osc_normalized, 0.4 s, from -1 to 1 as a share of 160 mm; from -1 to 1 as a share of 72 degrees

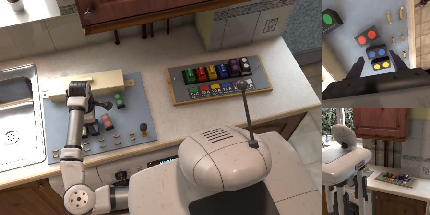R 638 276 65, 1 -1 -100, -99 14 -1, 70. Base. Camera -58 200 1252, 49 -14 -86, -30 -95 -1

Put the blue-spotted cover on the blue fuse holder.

[-0.017, -0.005, -0.157, 0.000, 0.000, 0.000, -0.27, 0.000, 0.000, 0.000]
